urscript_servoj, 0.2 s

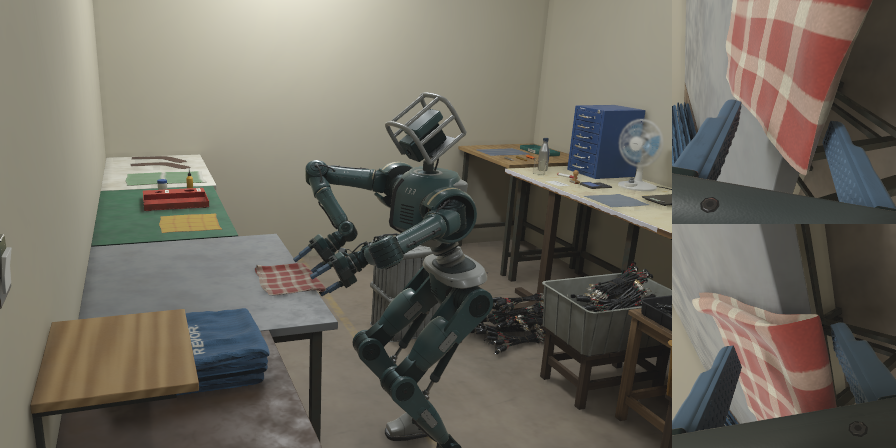R joints 98 26 -129 129 -160 83 35, 453 -105 809, 81 0 -58, -58 1 -81, 68. L joints 81 28 -117 128 5 -95 23, 449 81 813, 89 -1 -46, -46 2 -89, 62. Torso joints 289. Base. Camera 1027 2000 1639, -30 -91 -29, -95 31 2
servoj([1.7176, 0.4603, -2.2572, 2.2584, -2.8006, 1.4451, 0.6117]) # right
rq_move(98) # right
servoj([1.4161, 0.4893, -2.0358, 2.2393, 0.0829, -1.6515, 0.4010]) # left
rq_move(111) # left
set_torso([0.289])
set_base([0.000, 0.000, 0.0000])

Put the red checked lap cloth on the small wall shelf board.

servoj([1.7251, 0.4649, -2.2531, 2.2423, -2.7979, 1.4251, 0.6019]) # right
rq_move(119) # right
servoj([1.4331, 0.4856, -2.0505, 2.2194, 0.0758, -1.6348, 0.4130]) # left
rq_move(127) # left
